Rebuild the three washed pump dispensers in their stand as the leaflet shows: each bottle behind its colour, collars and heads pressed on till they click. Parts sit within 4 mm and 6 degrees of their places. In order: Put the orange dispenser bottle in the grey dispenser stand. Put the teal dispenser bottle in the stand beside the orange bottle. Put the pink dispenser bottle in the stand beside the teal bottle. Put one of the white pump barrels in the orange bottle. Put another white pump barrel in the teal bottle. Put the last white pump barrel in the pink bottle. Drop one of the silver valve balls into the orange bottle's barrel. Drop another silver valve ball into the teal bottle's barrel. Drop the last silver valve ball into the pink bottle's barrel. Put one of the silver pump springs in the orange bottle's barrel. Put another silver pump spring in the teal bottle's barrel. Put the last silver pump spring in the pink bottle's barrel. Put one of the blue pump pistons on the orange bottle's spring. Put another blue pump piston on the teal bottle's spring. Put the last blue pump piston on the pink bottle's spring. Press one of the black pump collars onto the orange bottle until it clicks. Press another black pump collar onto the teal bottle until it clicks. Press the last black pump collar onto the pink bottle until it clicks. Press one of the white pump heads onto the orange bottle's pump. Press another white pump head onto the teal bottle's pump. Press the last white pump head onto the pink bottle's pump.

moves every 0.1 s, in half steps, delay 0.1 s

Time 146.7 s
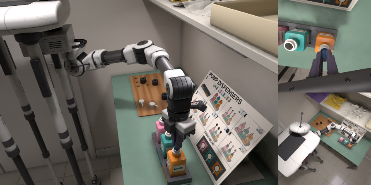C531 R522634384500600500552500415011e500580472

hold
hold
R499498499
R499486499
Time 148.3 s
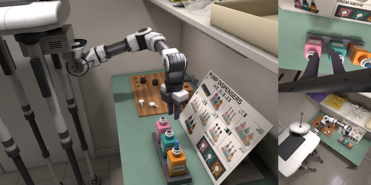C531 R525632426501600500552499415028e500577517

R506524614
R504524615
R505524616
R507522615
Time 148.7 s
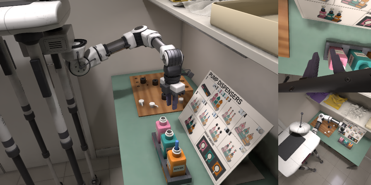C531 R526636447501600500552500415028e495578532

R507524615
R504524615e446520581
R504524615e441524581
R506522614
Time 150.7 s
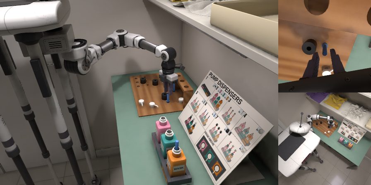C531 R530658509500600500552500415028e464591571

R500526500
R500522500
R500514500
hold
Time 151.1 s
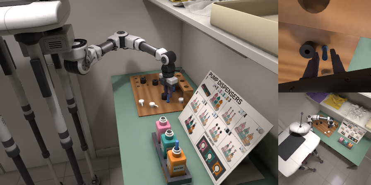C531 R530662509500600500552500415028e464593571

hold
R500500500500500500479
hold
hold
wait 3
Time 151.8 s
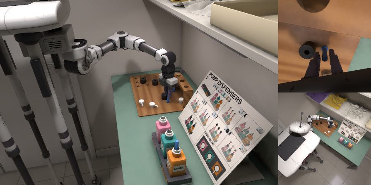C531 R530663509500600500552500415015e464594571

hold
hold
hold
R500500500500500500504
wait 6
R500478494
R498454486
R495440462e516478488
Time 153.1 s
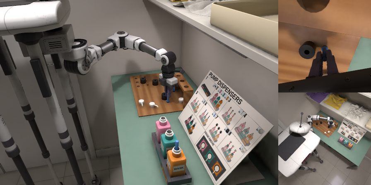C531 R530662509500600500553500415011e464593571

R493442436e532476473
R493446412e544476465
R492450402e552474456
R491448395
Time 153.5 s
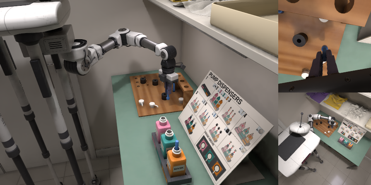C531 R528650497500600500552500415011e470588567

R488452395
R490450393
R490450393
R490452393
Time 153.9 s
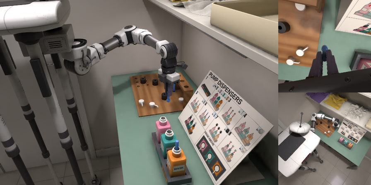C531 R526640476500600500552500415011e481582555

R490454393
R491458392
R489460389
R489464389
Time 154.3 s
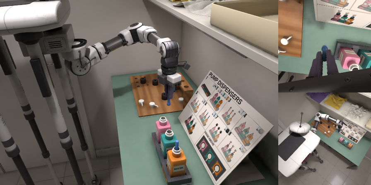C531 R524630454500600500552500415011e491575539

R489466389
R490472388e531492400
R489480386
R489488383
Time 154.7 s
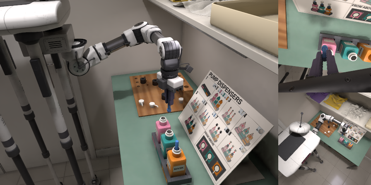C531 R521623431500600500552500415011e498571519

R490492390
R491506416
R496518445
R498518474
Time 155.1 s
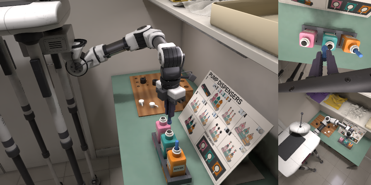C531 R519622409500600500552500415011e501571498

R499508490
hold
hold
R500512500
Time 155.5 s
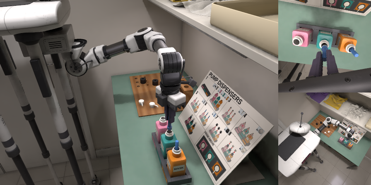C531 R518624406500600500552500415011e501572495

R499522501
R499524501
R500518500
R500510500
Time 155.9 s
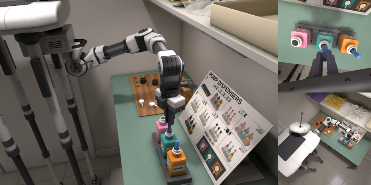C531 R518627406500600500552500415011e502574496

hold
hold
R500514500
R500526500
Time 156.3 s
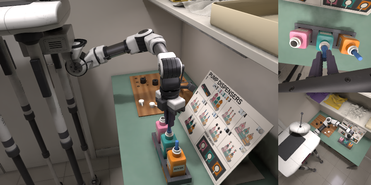C531 R518629406500600500552500415011e502574496

R500530500
R500522500
R499514501
hold
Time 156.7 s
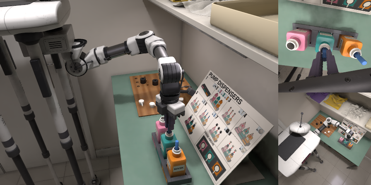C531 R518634406500600500552500415011e502576496

R500500500
hold
R500500500500500500511
R500500500
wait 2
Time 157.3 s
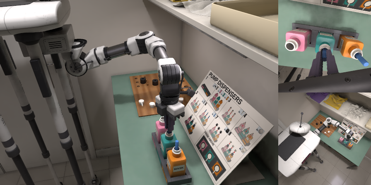C531 R518634406500600500552500415011e502577496

hold
hold
R500496500
R500476500
R500456503
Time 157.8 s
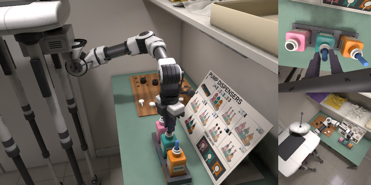C531 R518634406500600500552500415022e502577496

R502450520500504500500
R504460543500510500535
R506482575500518500500
R506502602500524500500
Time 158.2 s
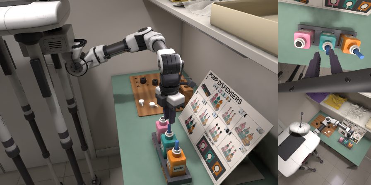C531 R518625410500600500550500413022e501572500

R507516618501526501500e486520610
R507518618501528501500
R507520618501528501500
R507520618500528500500
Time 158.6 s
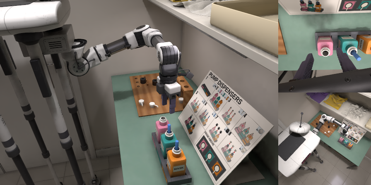C531 R520627432500600500534500406057e498575521

R505522619500526500500
R507524618500526500500
R507528618501528501500
R508530617501528501500
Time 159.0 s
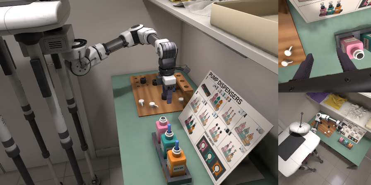C531 R522632456501600499515499401057e490579542

R507534615501526501500e441536583
R507536615500526500500
R506542614500526500500
R507544612501526499500
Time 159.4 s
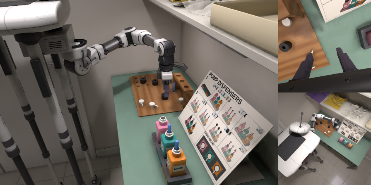C531 R524638480500600499496499400057e478586559

R507548609501526499500
R506550608500526500500
R506554608500524500500
R505554601501524501500
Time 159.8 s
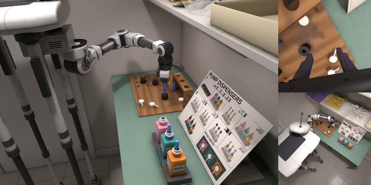C531 R525648503500600499477499403057e464592571

R505552577503518500500
R502546547501510499500
R500530521500504500500
R501512507500502500500
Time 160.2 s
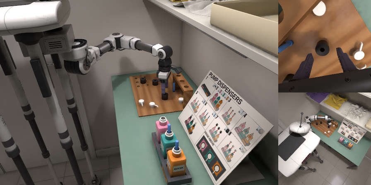C531 R526659519500600500465500406057e455597576

hold
hold
R500512500
R501526501e501520499
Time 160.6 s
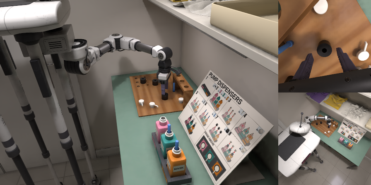C531 R526660519500600500464500407057e455598576

R501534501
R501532499
R500530500
R499528499
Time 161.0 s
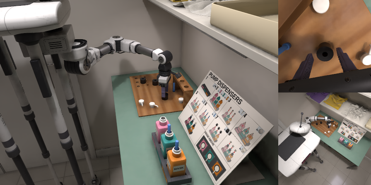C531 R527666520500600500464500407057e455602576

R500518500
hold
hold
R500498500500500500472
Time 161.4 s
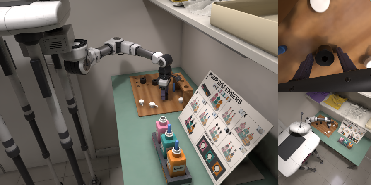C531 R527670520500600500464500407057e455604576

hold
R500500500
hold
hold
hold
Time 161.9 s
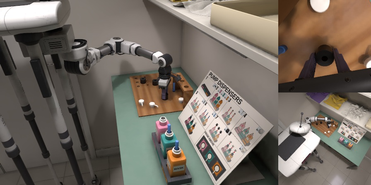C531 R527670520500600500464500407039e455604576

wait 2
R500484503
R497468508
R492464526
R485472546
R478488565
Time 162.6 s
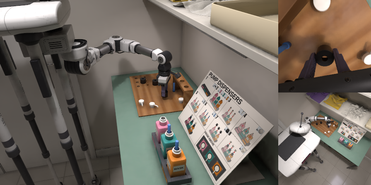C531 R526665522500600500464500407039e453601577

R477502572
R480516558
R488524535
R495518515
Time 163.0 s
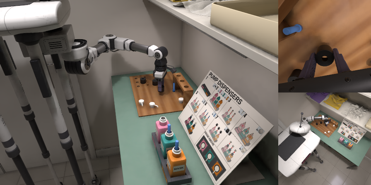C531 R521665535500600500465500407039e442601582

hold
hold
R500500500
hold
R500504500
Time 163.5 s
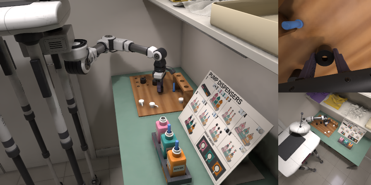C531 R521667537500600500464500407039e442601582

R500508500
R500512500
R500512500
R500512500
